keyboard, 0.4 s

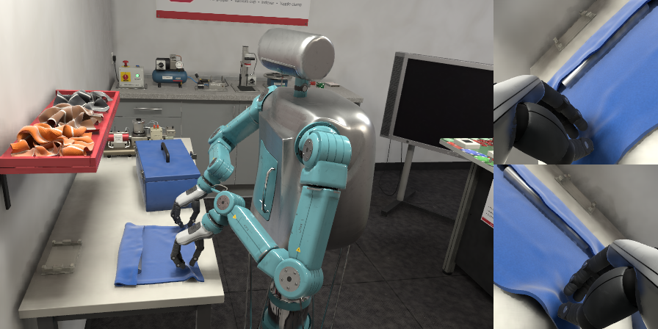R -158 731 1260, -4 100 -1, -98 -4 -19, 12, tips 15 34 124, 21 61 125, 5 63 125. L -124 732 1041, -3 100 0, 98 3 19, 11, tips 16 -35 123, 21 -61 126, 5 -60 125. Base. Camera 768, 2 37 93, 100 -6 0

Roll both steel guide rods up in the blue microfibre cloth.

R> a2 r16 s2 z28 index 0 1 0 middle -1 1 0 L> a2 r17 w1 z30 thumb 0 1 0 index 0 -2 0 middle -2 -6 0
